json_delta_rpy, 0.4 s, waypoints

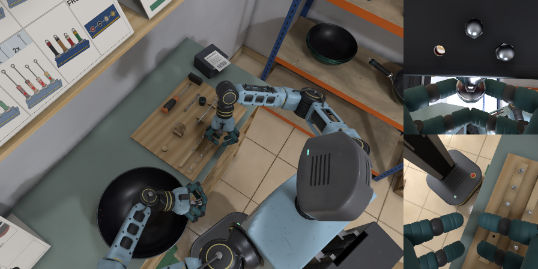R 394 -68 97, -36 23 -91, 75 65 -12, 13, tips 19 -15 110, 19 15 109, -19 14 109, -19 -15 109. L 249 114 111, -43 -79 -44, 89 -46 -2, 20, tips 19 18 107, 19 -18 108, -19 -5 107, -19 5 106. Base. Camera 105 348 1090, 32 -34 -88, -60 -80 9

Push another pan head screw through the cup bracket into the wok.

{"right": {"position": {"x": 33.6, "y": 4.8, "z": -27.5}, "rotation": {"roll": -17.9, "pitch": -18.5, "yaw": -12.3}, "thumb": {"thumb_x": 0.0, "thumb_y": -0.2, "thumb_z": -0.7}, "index": {"index_x": 0.0, "index_y": 0.5, "index_z": 0.1}, "middle": {"middle_x": 0.0, "middle_y": 0.0, "middle_z": -0.1}, "ring": {"ring_x": 0.0, "ring_y": -0.1, "ring_z": 0.7}}, "left": {"position": {"x": 0.0, "y": -0.1, "z": 0.1}, "grip": 0.05, "thumb": {"thumb_x": 0.0, "thumb_y": -11.2, "thumb_z": -8.5}, "index": {"index_x": 0.0, "index_y": 18.4, "index_z": -14.1}, "middle": {"middle_x": 0.0, "middle_y": 14.1, "middle_z": -12.3}, "ring": {"ring_x": 0.0, "ring_y": -13.9, "ring_z": -12.3}}, "base": {"forward": 0.0, "left": -0.1, "turn_left": 0.0}}
